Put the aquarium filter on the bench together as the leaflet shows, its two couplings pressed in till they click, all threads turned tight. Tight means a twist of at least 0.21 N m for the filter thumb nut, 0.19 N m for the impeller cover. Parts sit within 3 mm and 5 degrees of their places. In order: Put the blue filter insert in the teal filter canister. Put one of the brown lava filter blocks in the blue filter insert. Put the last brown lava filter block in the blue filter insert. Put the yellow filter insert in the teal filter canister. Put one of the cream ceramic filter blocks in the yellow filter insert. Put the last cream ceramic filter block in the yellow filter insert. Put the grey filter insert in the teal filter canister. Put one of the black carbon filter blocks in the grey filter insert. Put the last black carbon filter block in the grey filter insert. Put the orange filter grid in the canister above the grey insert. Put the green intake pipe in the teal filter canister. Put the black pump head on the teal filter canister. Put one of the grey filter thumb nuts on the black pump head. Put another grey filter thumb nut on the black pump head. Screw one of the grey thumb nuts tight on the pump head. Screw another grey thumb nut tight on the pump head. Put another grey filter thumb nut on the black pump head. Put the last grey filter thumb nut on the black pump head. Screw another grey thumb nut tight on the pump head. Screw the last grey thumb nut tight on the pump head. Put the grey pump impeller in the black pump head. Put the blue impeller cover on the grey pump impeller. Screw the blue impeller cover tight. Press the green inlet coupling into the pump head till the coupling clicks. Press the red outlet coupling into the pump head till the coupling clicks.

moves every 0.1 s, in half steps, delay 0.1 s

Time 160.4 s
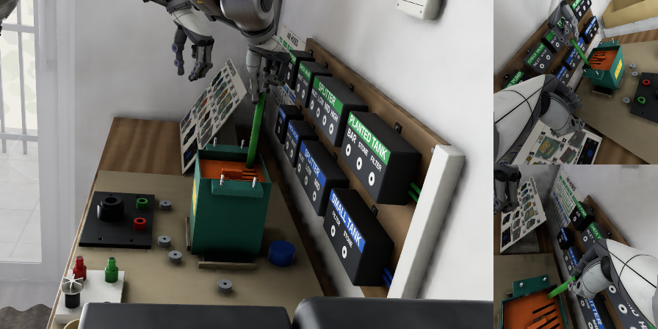C523 R520568503502600502559498580003t516536634i517562636m507548570r489546562e448497417 L476574552493600504411492545022t515469634i526431635m507430636r489457571e380505602

hold
hold
hold
R500498498
hold
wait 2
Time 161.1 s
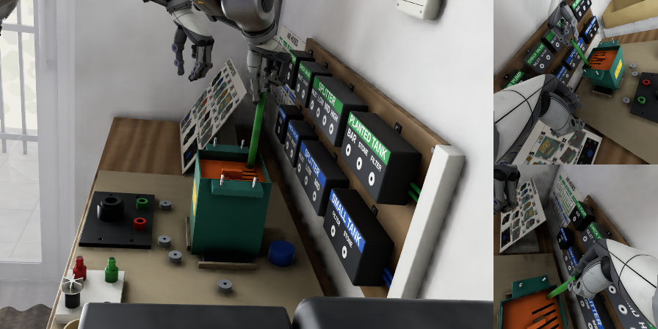C523 R520568503502600502559498580003t516536634i517562636m507548570r489546562e448497417 L476574552493600504411492545022t515469634i526431635m507430636r489457571e380505602

hold
hold
R498500498
R498502498
R498502496
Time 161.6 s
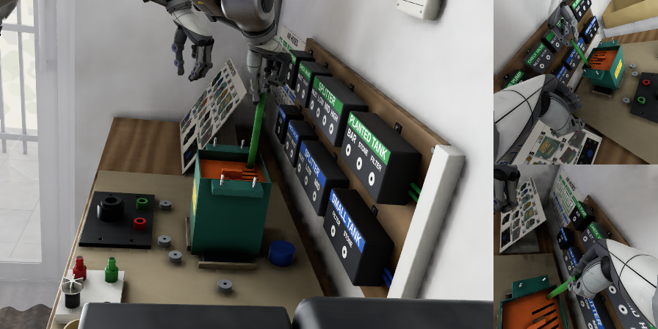C523 R520568503502600502559498580003t516536634i517562636m507548570r489546562e448498417 L476574552493600504411492545022t515469634i526431635m507430636r489457571e380505602

R498502496
hold
Rt501506498i501493497
Rt501508498i501492497r500500499
Rt501509497i501491497m500500499
Rt502512496i502489496m500500498r500501499
Rt502513496i502488495r500501499
R498498498t501513496i502487495
R498496498t501508498i501491497m500500499r500500499
R498494498t501505499i501495499
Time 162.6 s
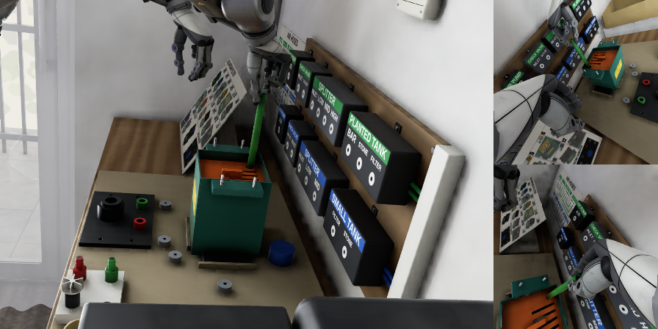C523 R520568503502600502559498580002t516537634i517561635m507549568r489547561e448498417 L476574552493600504411492545022t515469634i526431635m507430636r489457571e380505602

R496494496m500500501r500499501
hold
Rm500499502
hold
hold
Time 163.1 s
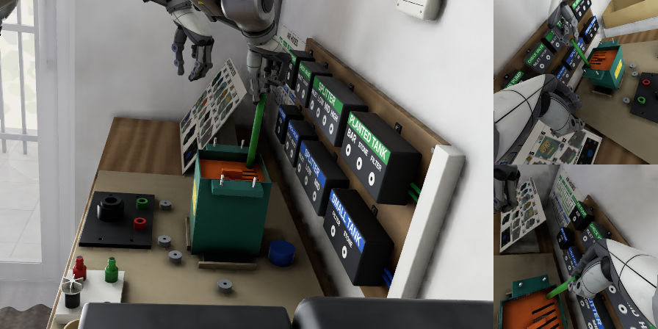C523 R520568503502600502559498580002t516536634i518562636m507548570r489546561e448498417 L476573552493600504411492545022t515469634i526431635m507430636r489457571e380505602

hold
hold
hold
R498498496
hold
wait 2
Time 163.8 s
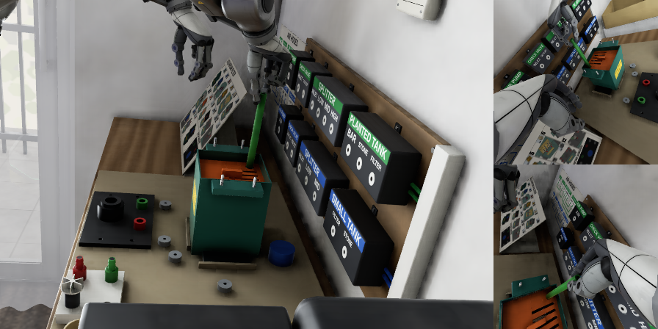C523 R520568503502600502559498580002t516536634i518562636m507548570r489546561e448498417 L476574552493600504411492545022t515469634i526431635m507430636r489457571e380505602

hold
hold
hold
hold
hold
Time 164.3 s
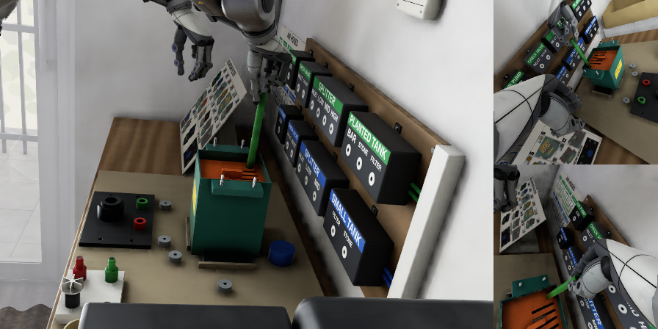C523 R520568503502600502559498580002t516536634i518562636m507548570r489546561e448498417 L476574552493600504411492545022t515469634i526431635m507430636r489457571e380505602

R496498498
hold
hold
hold
hold
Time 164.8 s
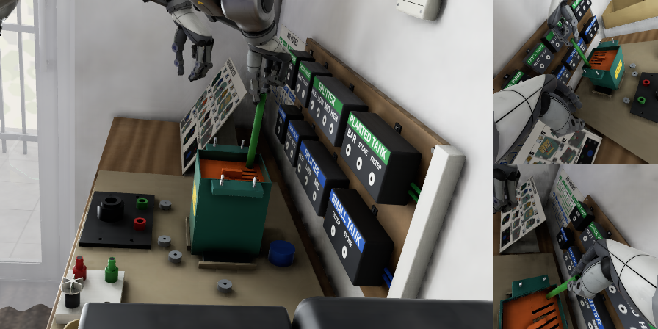C523 R520568503502600502559498580002t516536634i518562636m507548570r489546561e448498417 L476574552493600504411492545022t515469634i526431635m507430636r489457571e380505602

R498498496
hold
hold
hold
hold
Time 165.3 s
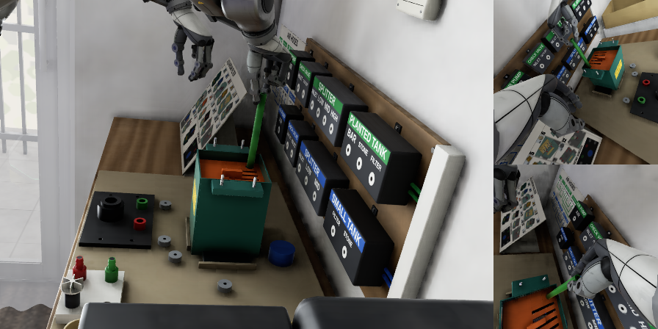C523 R520568503502600502559498580002t516536634i518562636m507548570r489546561e448498417 L476574552493600504411492545022t515469634i526431635m507430636r489457571e380505602

hold
R498500498
R498502498
hold
R498502496
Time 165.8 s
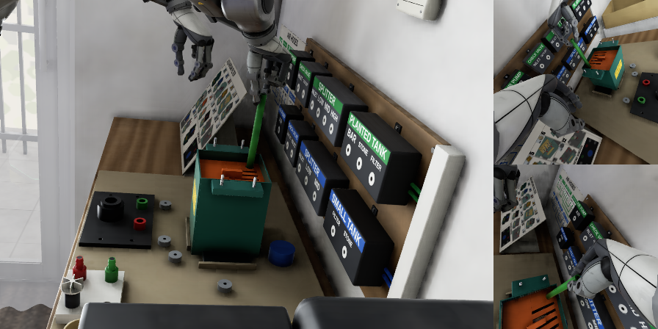C523 R520568503502600502559498580002t516536634i518562636m507548570r489546561e448498417 L476574552493600504411492545022t515469634i526431635m507430636r489457571e380505602

hold
hold
hold
R496498496
R494498494
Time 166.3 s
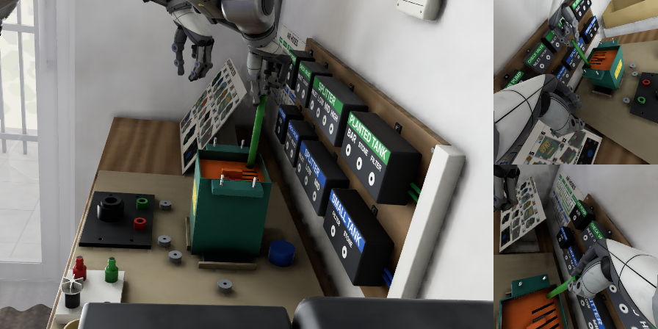C523 R521569503502600502559498580002t516536634i518562636m507548570r489546561e448498417 L476574552493600504411492545022t515469634i526431635m507430636r489457571e380505602

R494498492
R494498492
R496500494
R498502498
R498502498
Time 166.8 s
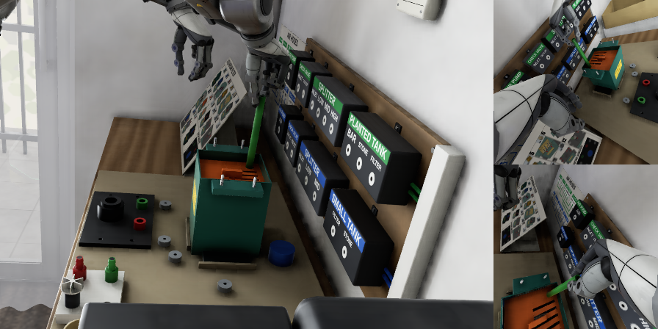C523 R520569501502600502559498580002t516536634i518562636m507548570r489546561e448497416 L476573552493600504411492545022t515469634i526431635m507430636r489457571e380505602

R496502498
hold
hold
hold
R498508500
R500520502e508510514
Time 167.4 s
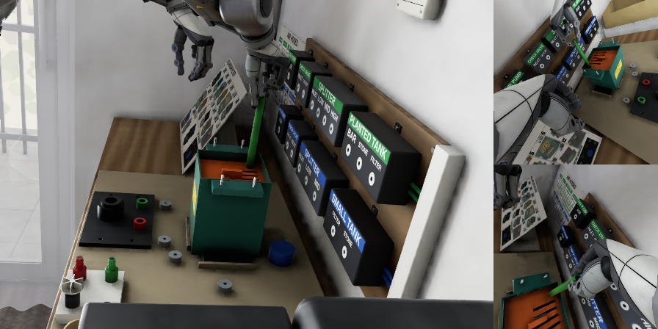C523 R520570502502600502559498580002t516536634i518562636m507548570r489546561e448497416 L476574552493600504411492545022t515469634i526431635m507430636r489457571e380505602

R500528500e507512516
R498530498
R498532498
R498530498
R496522498
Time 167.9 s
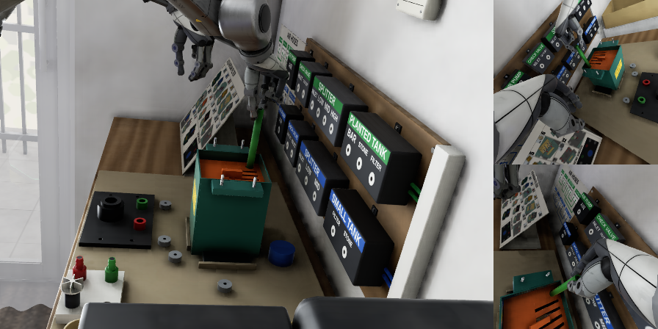C523 R520577502502600502559498580002t516536634i518562636m507548570r489546561e449499418 L476574552493600504411492545022t515469634i526431635m507430636r489457571e380505602

R496510498t502505499r500500501
R498504496t502505499
R498502496t502505499
R498502496t503507498i501493498
Rt503507498
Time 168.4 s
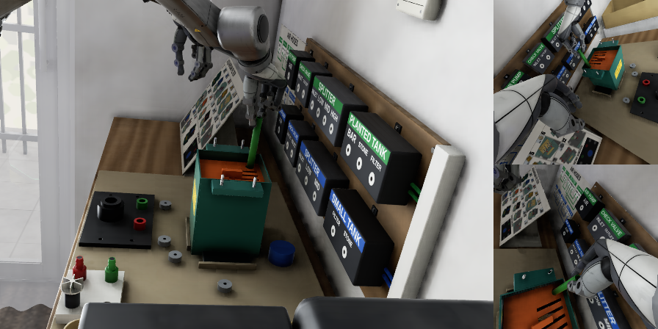C523 R520581502502600502559498580002t516536634i518562636m507548570r489546562e450500419 L476574552493600504411492545022t515469634i526431635m507430636r489457571e380505602

Rt503507498
Rt503506499
R496500498t503506499
R496510498t503506499
R498522498t503506498
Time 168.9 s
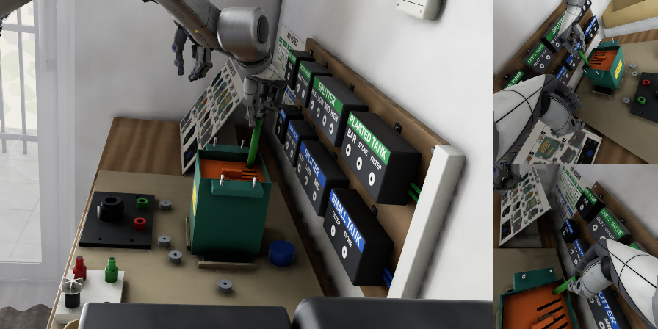C523 R520582502502600502559498580002t516536634i518562636m507548570r489546562e450500419 L476574552493600504411492545022t515469634i526431635m507430636r489457571e380505602

R498530498t503506498
R498532498t503506498
R498528498t503506499
R496524498t503506499e505510516
R496516496t503506499e506508514
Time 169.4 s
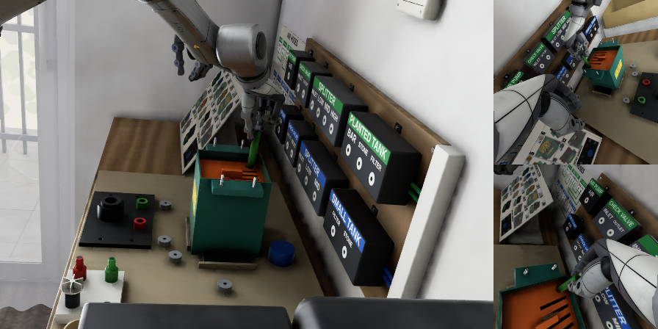C523 R520590502502600502559498580002t516536634i518561636m507548570r489546562e451502422 L476574552493600504411491545022t515469634i526431635m507430636r489457571e380505602

R496508498t503507498
R496504498t503507498
R498504496t503507498
Rt503506499
Rt503506499
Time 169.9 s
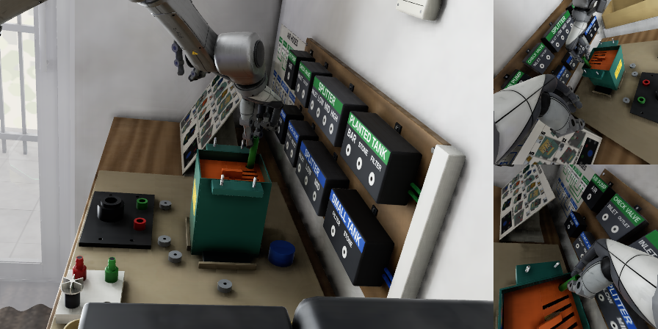C523 R520593502502600502559498580002t516537634i518562636m507548570r489546562e451502424 L476574552493600504411492545022t515469634i526431635m507430636r489457571e380505602

Rt503506499
Rt503506498
R498500498t503506498
R498512498t503506498
R496524498t503506499
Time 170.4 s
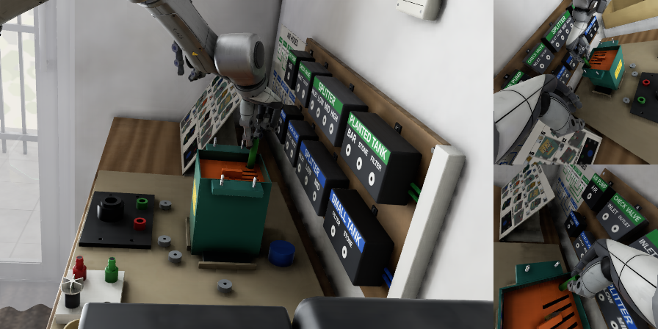C523 R520593502502600502559498580002t516536634i518561636m507548570r489546562e451502424 L476574552493600504411492545022t515469634i526431635m507430636r489457571e380505602

R496530498t503506499
R496528498t503506499
R496516498t503507498
R498504498t503507498
R498498496t503507498
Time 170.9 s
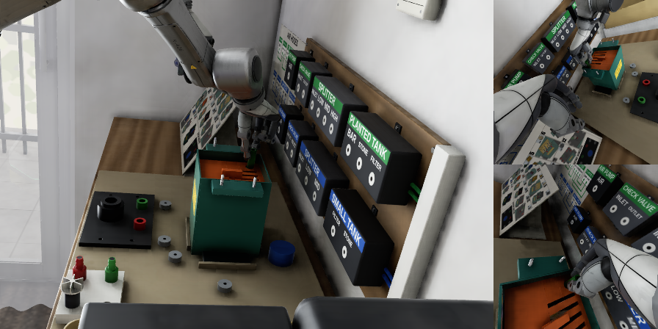C523 R520600502502600502559498580002t516536634i518561636m507548570r489546562e452504427 L476574552493600504411492545022t515469634i526431635m507430636r489457571e380505602

Rt503506498
Rt502505499i500495499 L496500494500502500500t500501500i500498500m500499499
Rt501502500i500498500 L485518474500518498500t499505500i500495500m500496500
Rt500499500i500500499 L472538447500536498500t499508500i500492500m500492500
Ri500500499 L460556427498550498500t498510500i500490500m500490500
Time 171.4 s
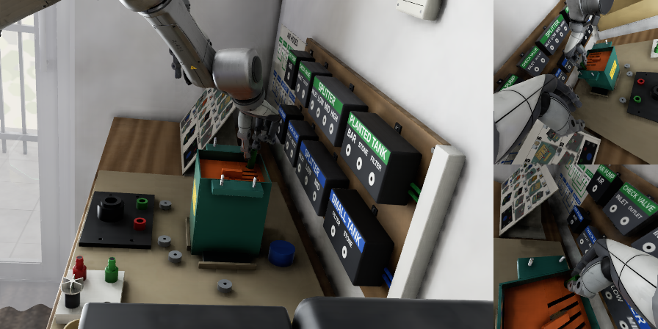C523 R520600502502600502559498580003t516536635i517562636m507548570r489546562e452504427 L474577549494600505416492553028t515472634i526427635m507427635r489457571e380506602

R496492494i500501500 L453566412496560498500t498510500i500489500m500489500
R491470478500502502500t500499500i500502500 L451570408496564498500t498511500i500489500m500489500e554516490
R485446456498504502500t500497500i500503500 L449572406496566498500i500492500m500492500e565516484
R474448423498504502500t499494500i499507499m500500502r500499503 L449572404494566498500e577526480
R465462395496506502500t499496500m500498504r500499505 L449572404494566500500
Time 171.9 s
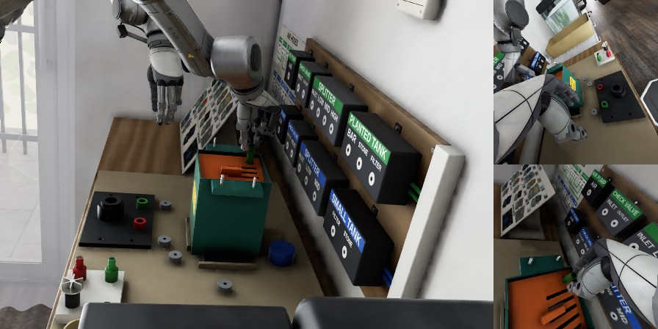C523 R519594498501600501561498580009t516534634i517570637m507548570r489546562e449500422 L464593528498600506453494588058t513486634i526412635m507412636r489457571e392510601

R460468385496508504500t500499500m500497505r500499506 L449572404496566500500
R460470387496508504500i500499500m500498504r500499505e460464423 L449574406494566500500
R461472389496506504500i500499500m500500502e461470419 L451574408494566502500e602560453
R463472389496506504500m500500502r500499502 L455574415494562502500e600562445
R464472387496508504500m500500502 L466574435496544502500
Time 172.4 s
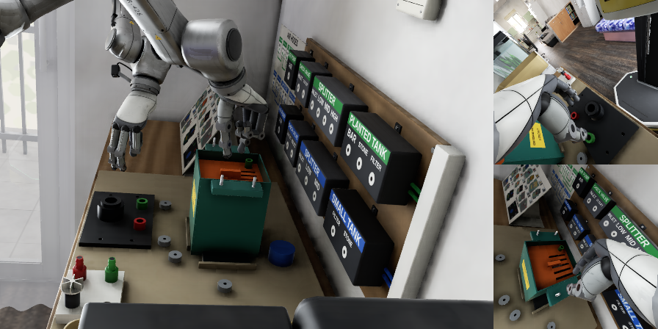C523 R509584465499600499566502575011t515531634i517571635m507545576r489544570e437487402 L450616501501600502520498598060t512487634i526411635m507410635r489457571e417521591

R462472387494508506500m500500502 L477570459498526500500
R460470389494506506500e462524367 L487542482498512500500
R460470389496506504500m499501501e463550345
R461472391496508504500m499501501e461566351
R465474397496508504500m500501501e462572373
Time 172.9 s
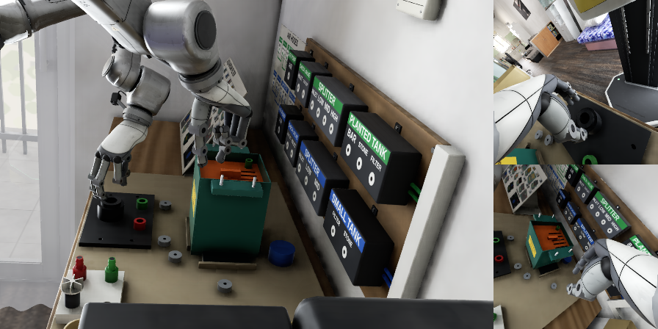C523 R499577434496600496571506570011t515531634i517571635m507545578r489543571e424488369 L446627493500600500537500593060t512487634i526411635m507410635r489457571e430531583

R475478419496504504500m500501501e469562407
R482484445496502504500m500501501e480544443
R491492474m500501501
R496496494m500501501 L498500504
hold
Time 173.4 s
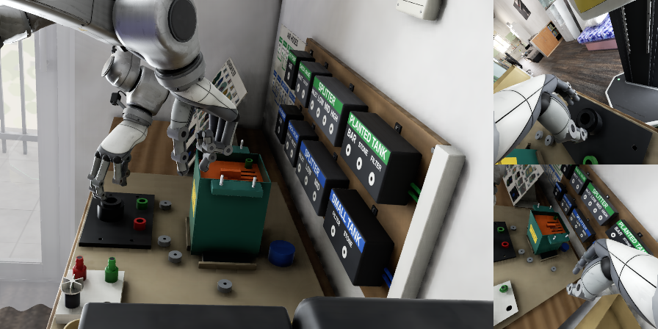C523 R494573418494600494573509567012t515531634i517571635m507546579r489543571e415502346 L446628493500600500537500593060t512487634i526411635m507410635r489457571e430531584

hold
hold
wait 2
R498498504
hold
hold
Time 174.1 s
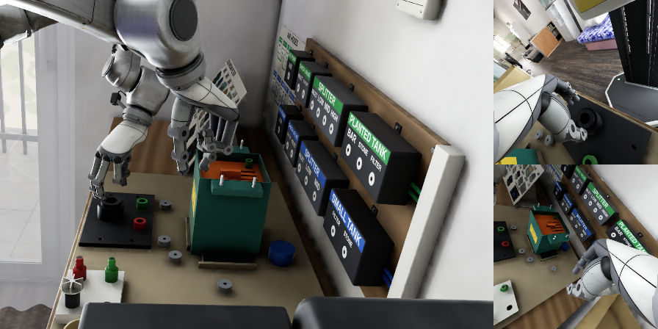C523 R494573418493600494573509567012t515531634i517571635m507547580r489543571e415501346 L446628493500600500537500593060t512487634i526411635m507410635r489457571e430531584

hold
L498520500t500499500i500502500m500502500
L498540500500502500500
L496544502e516526491
L498538502e512518494
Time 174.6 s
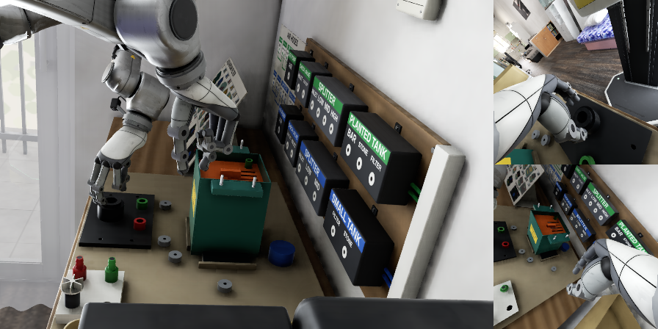C523 R494573418493600494573509567012t515531634i517571635m507547580r489543571e415501346 L446632493500600500537500593058t512487634i526412635m507412636r489457571e431534583

L498522500e508514496
Le504506498
L496500502
hold
hold
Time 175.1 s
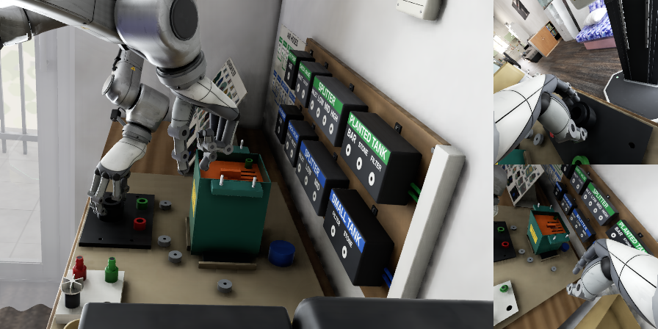C523 R494573418493600494573509567012t515531634i517571635m507547580r489543571e415501346 L446638493500600500537500593058t512486634i526412635m507412636r489457571e433536582

hold
Lt501497500i500504500m500504500
Lt501496500i500505500m500505500
Lt501496500i500505500m500505500
Lt500500499i499500500m500505500
Lt500496499i499502499m500502499
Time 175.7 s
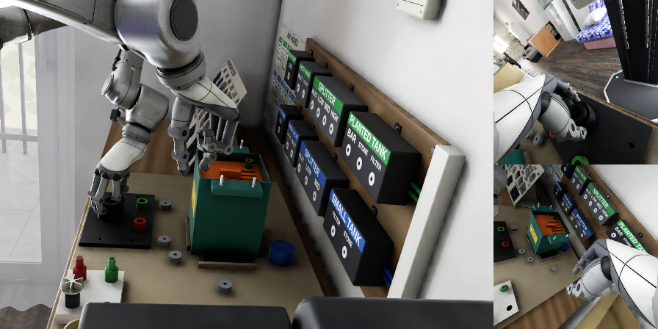C523 R494573418493600494573509567012t515531634i517571635m507547580r489543571e415501346 L446638493500600500537500593052t513485634i526415635m507417636r489457571e433536582

Lt501484498i499508499m500507498r500500498
Lt502474495i499513498m499512496r500500497
Lt502471494i499515498m499514496r500500497
L498478500t502471493i498516497m499515496r500500497
L498446500t502471493m500515496r500500497
L498418500t502471493r500500497e473462517
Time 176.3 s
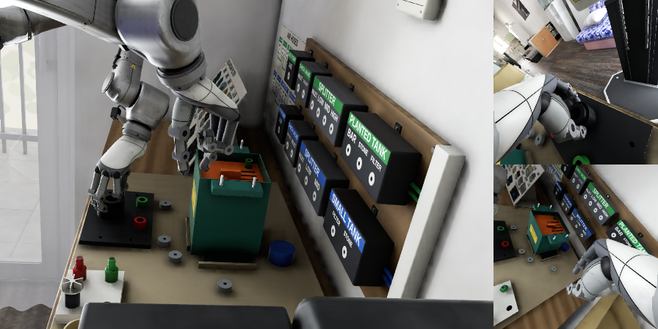C523 R494573418493600494573509567012t515531634i517571635m507547580r489543571e415501346 L446635493500600500537500593048t513482634i526418635m506418635r489457567e433536582

L496398500t502471493r500499497e470454515
L496392500t502471493r500499497e468456515
L498394500t502471493r500499497e468460513
L502396500t502471493e472464509
L508394500t502471493r500499498e476466505
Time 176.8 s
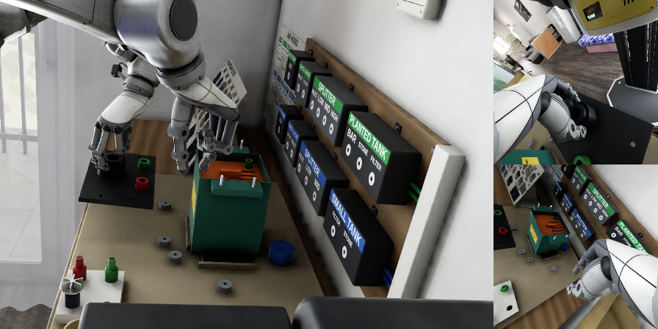C523 R494573418493600494573509567012t515531634i517571635m507547580r489543571e415501346 L446608493500600500537500593048t513482634i526418635m507418635r489455562e424524586

L528398499t502471493e486472498
L554406494t502471493r499498499e505482482
L584422491t501471493e527496467
L608446487500502500500t501471493i499514498e548508451
L622464488t501471493e558518442
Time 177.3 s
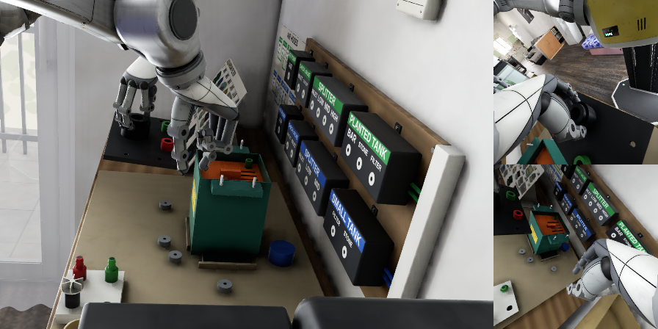C523 R494573418493600494573509567012t515531634i517571635m507547580r489543571e415501346 L461585492500600500538500593048t513482634i526418635m507418635r489453560e422518584

L626470488t501471493e562522432
L626470488t501471493e560524424
L624470488500500496500t501471493e561526412
L608488489t501471493e555532414
L580516493t501471493e544536429
